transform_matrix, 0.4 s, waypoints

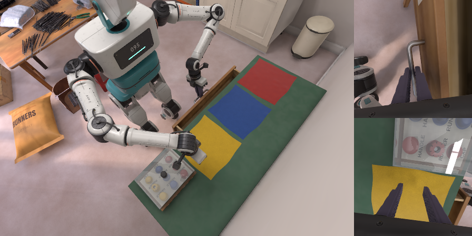R 598 -120 851, 0 15 -99, -100 1 0, 50. L 336 229 693, 24 0 -97, 97 0 24, 12. Base. Camera 758 -288 1702, -38 26 -89, 72 69 -10
right matrix: -0.007 -1.000 -0.001 0.598 -0.988 0.006 0.154 -0.120 -0.154 0.002 -0.988 0.851; gripper: 0.050
left matrix: -0.002 0.971 0.241 0.336 1.000 0.003 -0.001 0.229 -0.001 0.240 -0.971 0.693; gripper: 0.012
base: 0.000 0.000 0.000

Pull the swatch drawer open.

right matrix: -0.006 -1.000 -0.001 0.597 -0.988 0.006 0.154 -0.120 -0.154 0.002 -0.988 0.851
left matrix: 0.007 0.978 0.206 0.318 1.000 -0.008 0.006 0.230 0.007 0.206 -0.978 0.692; gripper: 0.008
